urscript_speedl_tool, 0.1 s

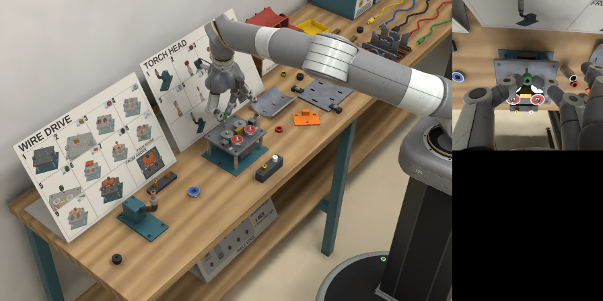R -1 1223 1503, 2 100 3, 65 -3 76, 12, tips 0 -19 175, 30 95 176, 0 16 177, -30 105 172. Base. Camera 2221, 0 68 74, 100 0 0

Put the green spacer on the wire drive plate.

speedl(in_tool([0.001, -0.002, 0.044, 0.00, 0.00, 0.00]), a=5)
rq_move(255)
set_thumb([0.000, 0.000, 0.000])
set_index([0.000, 0.000, 0.000])
set_middle([0.000, 0.000, 0.000])
set_ring([0.000, 0.000, 0.000])
set_base([0.000, 0.000, 0.00])
